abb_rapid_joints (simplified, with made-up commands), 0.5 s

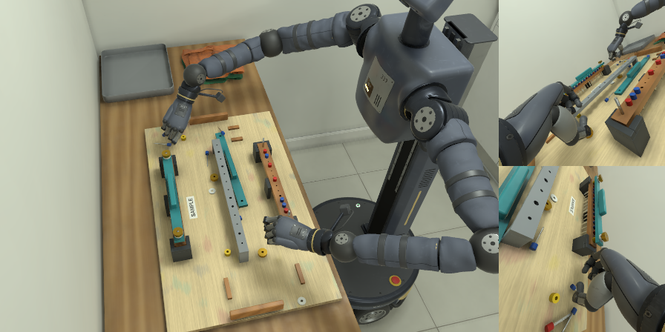R joints 60 34 -59 69 73 -53 -48, 694 -198 66, 31 -15 -94, 42 91 -1, 10, tips 18 29 107, 17 65 108, 6 44 74, -10 41 66, -22 39 59. L joints 26 82 -55 115 165 -7 -86, 482 261 103, 31 -44 -84, -74 45 -51, 9, tips 17 -30 107, 18 -64 108, 6 -43 74, -10 -40 66, -21 -40 59. Torso joints 687. Base. Camera 721 911 1143, -16 -65 -75, -97 23 1
T_ROB_R: MoveAbsJ [59.5,34.0,-58.7,68.8,73.0,-52.7,-48.3], v10, fine, tool0;
T_ROB_R: g_MoveTo 10.1;
T_ROB_R: Set_thumb [17.8,29.0,106.7];
T_ROB_R: Set_index [17.5,64.6,107.9];
T_ROB_R: Set_middle [6.4,43.6,74.1];
T_ROB_R: Set_ring [-9.8,40.7,65.6];
T_ROB_R: Set_little [-21.6,38.9,59.4];
T_ROB_L: MoveAbsJ [26.1,81.8,-55.2,114.7,164.8,-7.1,-86.4], v10, fine, tool0;
T_ROB_L: g_MoveTo 9.0;
T_ROB_L: Set_thumb [17.5,-29.8,106.8];
T_ROB_L: Set_index [17.6,-64.2,107.9];
T_ROB_L: Set_middle [6.1,-43.4,73.9];
T_ROB_L: Set_ring [-9.7,-40.4,66.0];
T_ROB_L: Set_little [-21.5,-39.5,59.4];
Set_torso [687.2];
Set_base [0.0,0.0,0.0];

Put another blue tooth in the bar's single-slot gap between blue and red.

T_ROB_R: MoveAbsJ [63.0,25.5,-54.7,42.2,83.8,-55.6,-68.4], v300, fine, tool0;
T_ROB_R: Set_thumb [17.8,28.9,106.6];
T_ROB_R: Set_index [17.3,64.5,107.8];
T_ROB_R: Set_middle [6.4,43.9,73.7];
T_ROB_R: Set_ring [-9.8,40.7,65.8];
T_ROB_R: Set_little [-20.8,39.5,59.9];
T_ROB_L: g_MoveTo 8.8;
T_ROB_L: Set_thumb [17.4,-29.9,106.8];
T_ROB_L: Set_index [17.6,-63.9,107.8];
T_ROB_L: Set_middle [5.8,-43.5,74.0];
T_ROB_L: Set_ring [-9.7,-40.3,65.9];
T_ROB_L: Set_little [-21.3,-39.6,59.5];
